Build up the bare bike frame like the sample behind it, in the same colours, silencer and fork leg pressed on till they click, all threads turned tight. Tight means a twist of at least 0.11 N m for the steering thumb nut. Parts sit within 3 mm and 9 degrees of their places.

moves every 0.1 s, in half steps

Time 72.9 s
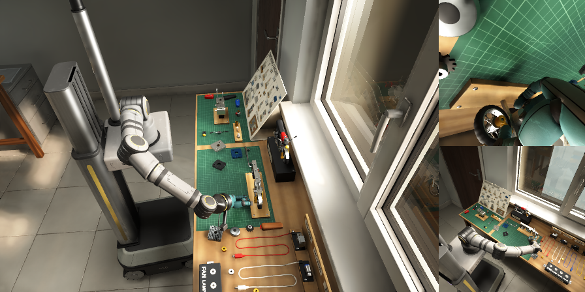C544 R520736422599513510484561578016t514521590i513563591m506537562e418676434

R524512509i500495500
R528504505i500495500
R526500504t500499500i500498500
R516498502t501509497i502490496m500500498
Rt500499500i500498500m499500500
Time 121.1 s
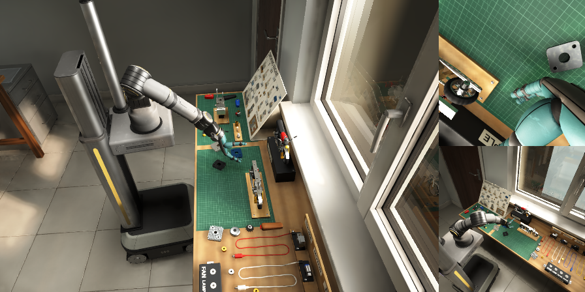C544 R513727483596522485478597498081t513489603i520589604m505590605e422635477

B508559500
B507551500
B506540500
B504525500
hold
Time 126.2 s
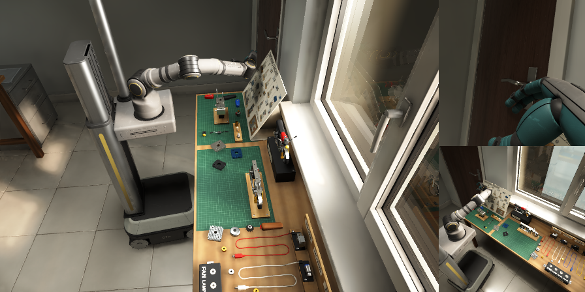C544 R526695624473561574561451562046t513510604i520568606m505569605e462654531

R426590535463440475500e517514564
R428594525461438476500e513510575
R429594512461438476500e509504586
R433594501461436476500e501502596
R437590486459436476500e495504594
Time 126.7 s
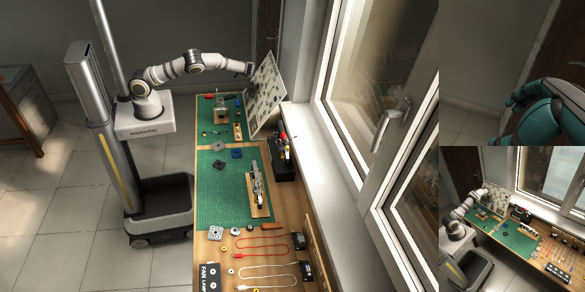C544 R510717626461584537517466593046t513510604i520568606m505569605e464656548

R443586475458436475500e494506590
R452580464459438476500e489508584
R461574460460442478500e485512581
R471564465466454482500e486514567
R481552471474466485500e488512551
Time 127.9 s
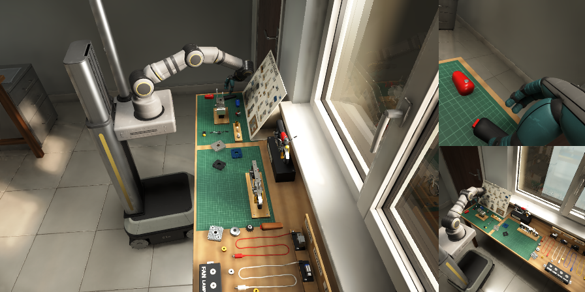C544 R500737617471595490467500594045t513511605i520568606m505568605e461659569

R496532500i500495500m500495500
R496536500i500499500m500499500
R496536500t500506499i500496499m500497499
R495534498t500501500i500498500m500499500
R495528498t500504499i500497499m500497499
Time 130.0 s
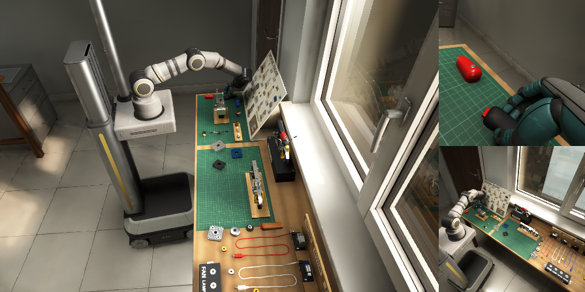C544 R499747617471595490467500594021t513522604i520555605m505555605e462664570

Rt501517495i499491498m499491497
Rt501517495m500490497
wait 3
R501484497
R501464497
R502438499
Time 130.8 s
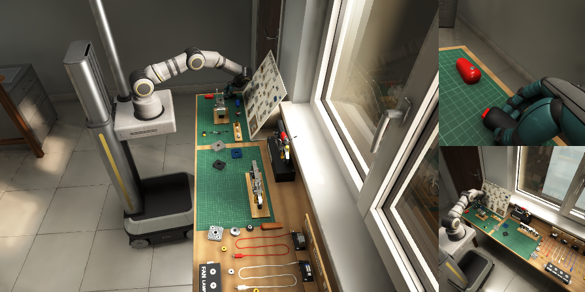C544 R499745616471595490467500594019t513523604i520554605m506555605e462662570

R500418500
R500392500
R499370498
R500352500
R499346498e476440484
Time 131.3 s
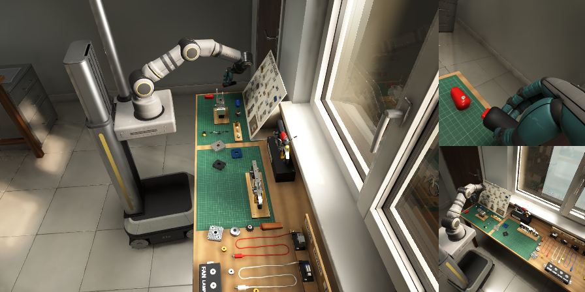C544 R499722617471595490467500594019t513523604i520554605m506555605e457649569

R500346500
R501352497
R499372498
R499398498
R499436498
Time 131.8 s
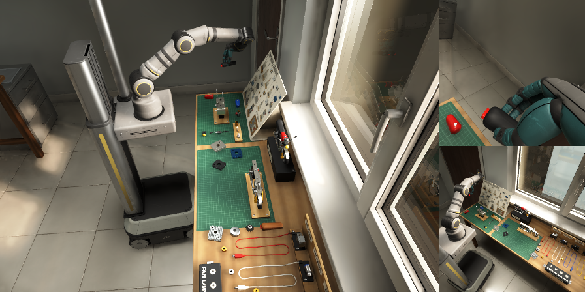C544 R499692617471595490467500594019t513523604i520554605m506555605e453641566

hold
hold
hold
hold
B500497500
B498489500
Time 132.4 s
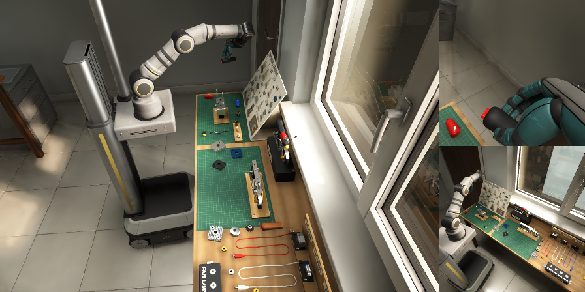C544 R499689617471595490467500594019t513523604i520554605m506555605e452641566

R501498497 B496477500
B494464500
B493453500
B492445500
B491438501
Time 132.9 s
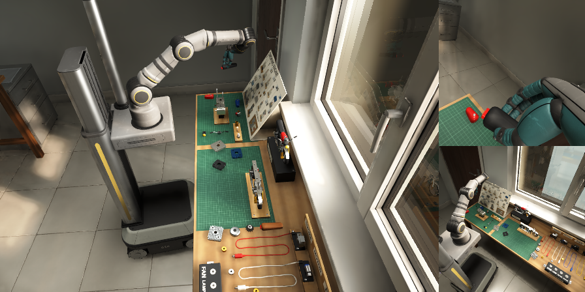C544 R500689597471595490467500594019t513523604i520554605m506555605e453641547

B490434501
B489431500
B489432500
B490435500
B491441501
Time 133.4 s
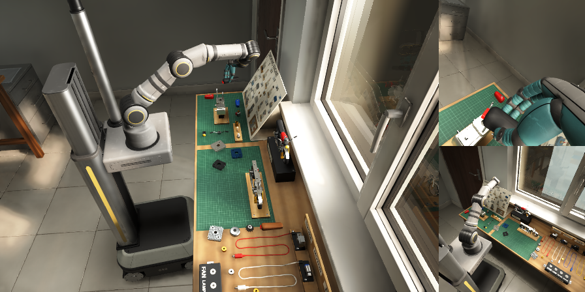C544 R501689563471595490467500594019t513523604i520554605m506555605e455641513

B492449500
B494459500
B495470500
B497482500
hold
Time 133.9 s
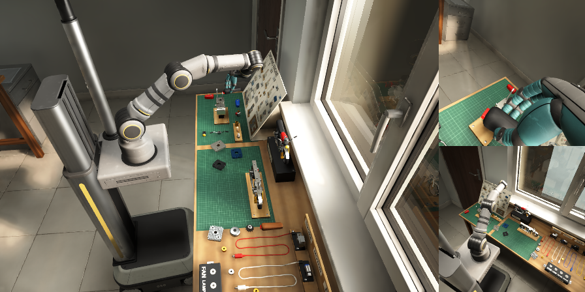C544 R502689543471595490467500594019t513523604i520554605m506555605e455641493

R499500503498500501500
hold
hold
hold
R501490493502506499500
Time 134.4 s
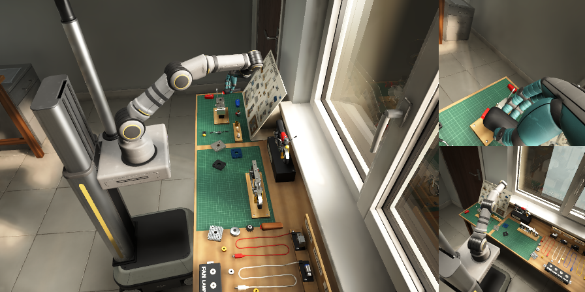C544 R502689543471595489467500594019t513523604i520554605m506555605e456641493

R502482486502512499500
R507476471504522500500
R513476455504528500500
R519480433506540499500
R523486413506550499500
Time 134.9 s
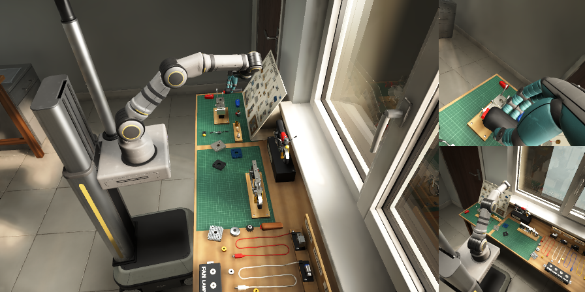C544 R503685538470595495479498598019t513523604i520554605m506555605e452634488

R528494394506562499500
R532502379507566501500
R533510372506570499500
R532514370504572500500
R532520370503572501500
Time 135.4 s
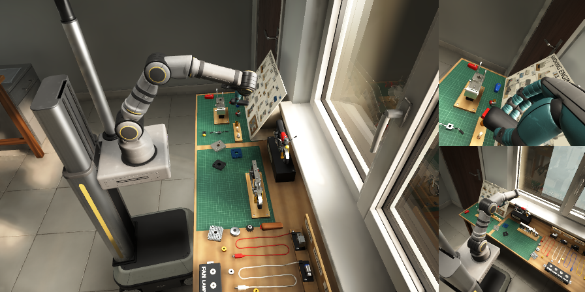C544 R510686513473595516531493595019t513523604i520554605m506555605e442624477

R532524370503570501500
R533530372501570502500
R532534374499570503500
R531540377499570503500
R531546377497570503500
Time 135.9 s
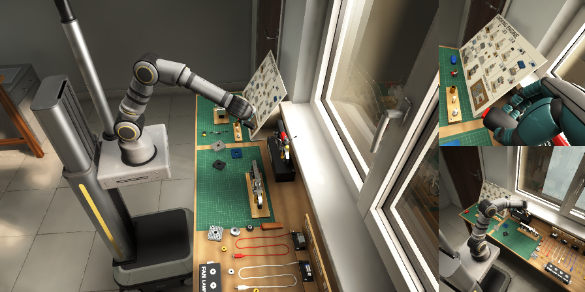C544 R517692486483594529574493566019t513523604i520554605m506555605e437621471

R531554382498572505500
R528562389496570506500
R525570402496568506500
R520576417494560507500e518512486
R515576441495548504500
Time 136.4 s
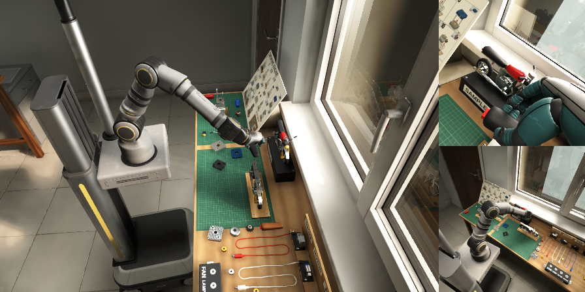C544 R523706463495594532598498522019t513523604i520554605m506555605e440623468

R510568463495532504500
R504546483496518502500
hold
hold
hold
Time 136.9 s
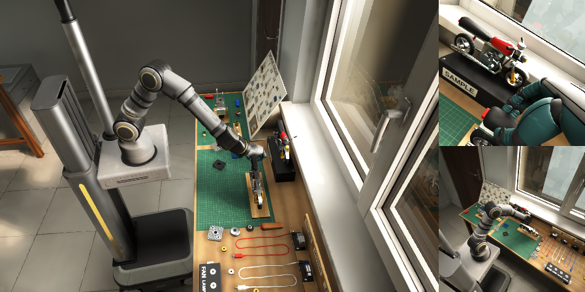C544 R524715458498595531600500507019t513523604i520554605m506555605e443625467

R500498500500500500500
R502502499
R505514496503502501500
R507526495504502500500
R507528495
R503520497
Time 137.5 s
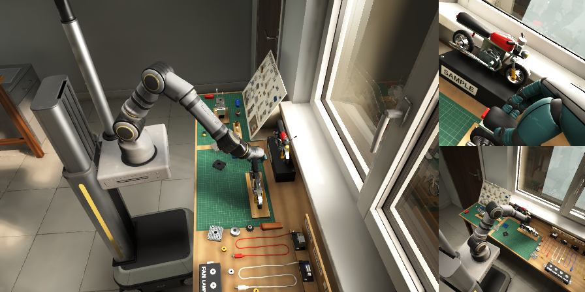C544 R525718458498595532600500506019t513523604i520554605m506555605e445626466

R502510499
R500506500
R500506500
R500506500
R500508500
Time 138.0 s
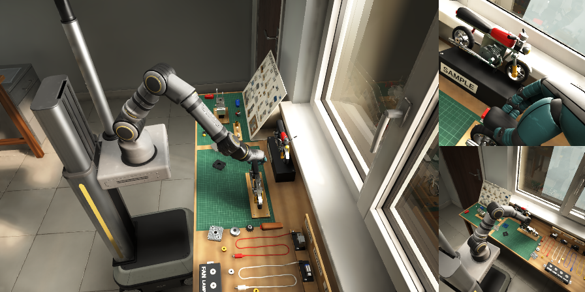C544 R525720458498594533600500506019t513523604i520554605m506555605e446627465

R500510500
hold
hold
hold
Rt501513496i499494498m499493497
Rt500504499i500498499m500497499
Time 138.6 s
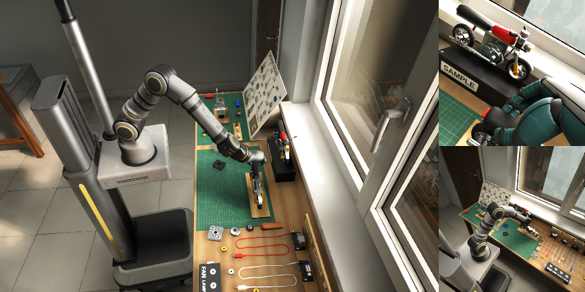C544 R525721458498594533600500506020t513523604i520555605m505555605e447628465

Rt500499500i500501500m500501500
Rt500499500i500501500
Rt500499500i500502500m500502500
Rt500498500i500503500m500503500
Rt500496500i500504500m500504500
hold
Rt500499500m500503500
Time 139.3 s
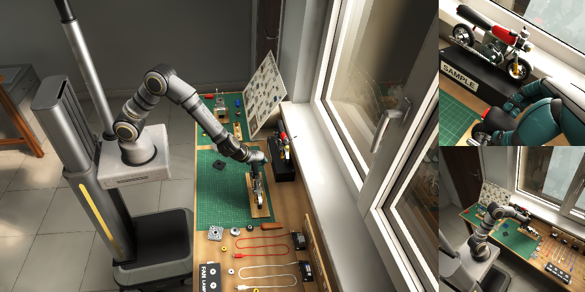C544 R525721458498594533600500506029t513518604i520559605m506559606e447628465

Ri500501500m500501500
hold
R502494499
R501486497
R500476496
R500470496
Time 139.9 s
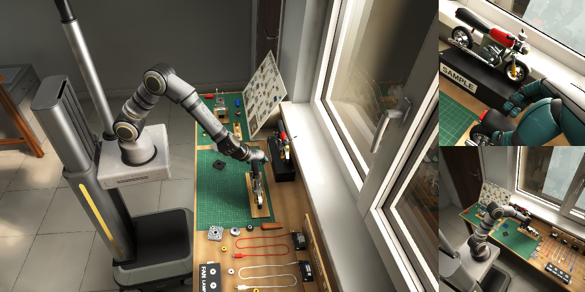C544 R525719457498595533600500506030t513518604i520560605m506561606e446627465

R501476497
R501486497
hold
hold
hold
R500484500
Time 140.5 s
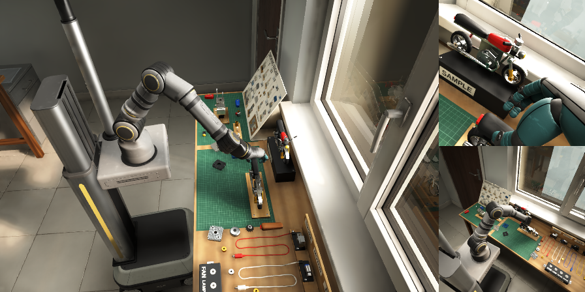C544 R525717457498594533600500506030t513518604i520560605m506561606e444626466

R500472500
R500472500
hold
hold
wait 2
Rt500497501i499505501m499497498
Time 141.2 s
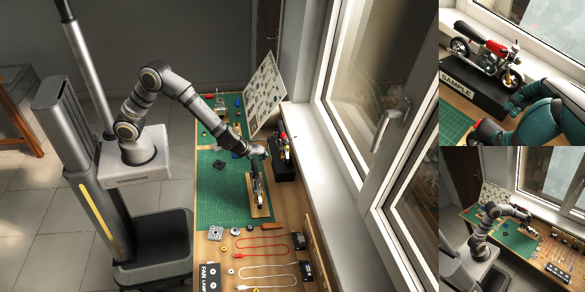C544 R525713457498595533600500506030t513518604i520560605m506561606e443625466

Rt500488502i498514502m499485489
Rt500479500i496523500m499478474
Rt500475498i495523497m500479466
Rt500481497i494516496m501490471
Ri496508498m501497483
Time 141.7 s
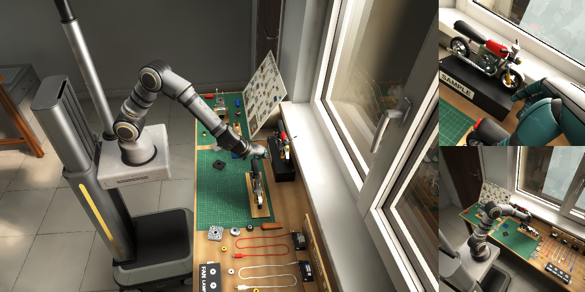C544 R525713457498594533600500506055t513494604i515586605m505536572e443625466

Rm500499492
Rm500500495
hold
hold
R496490506t500508502i500498501
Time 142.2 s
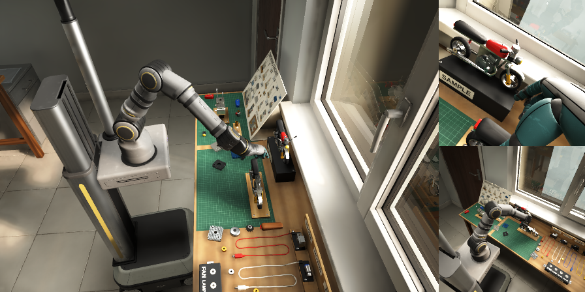C544 R525713457498594533600500506061t513490603i513589604m505537563e443625466

R489480516t500514501i500492501
R478472529497500499500t500516501i500489501
R468474542495500498500t500512500i500488501
R458488558492500497500t500511500i500492499
R446506576492500497500t500507500i500491499
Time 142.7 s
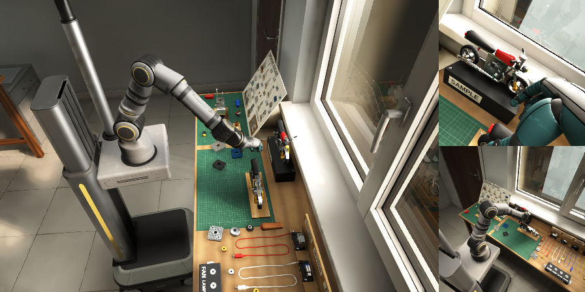C544 R520709463500595530600498506037t513507604i513575606m505537563e435620469

R436530594488500497500t500507500i500490500
R430546603486500498500t500506499i500497500
R435548592485502500500t501500500i500498500
R445542574486502502500t500499500i500499500
R457532562488500503500t500505500i500490499m500500499
